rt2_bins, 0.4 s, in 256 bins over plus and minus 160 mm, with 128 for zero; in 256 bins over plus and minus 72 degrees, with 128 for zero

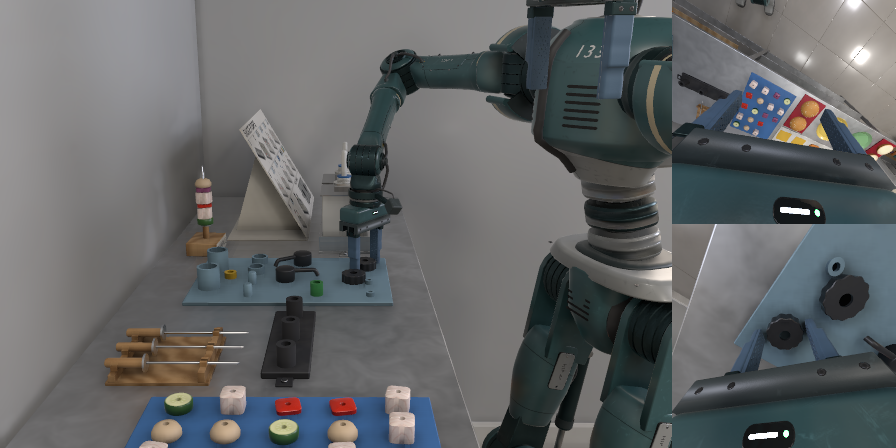R 351 -297 893, 0 0 -100, 82 57 0, 58. L 351 348 1294, 0 0 -100, 0 100 0, 110. Base. Camera 763 942 1341, -26 -93 -27, -96 27 0

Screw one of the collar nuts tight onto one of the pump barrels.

0 128 128 128 128 128 128 159 128 128 128 128 128 128 0 128 128 128
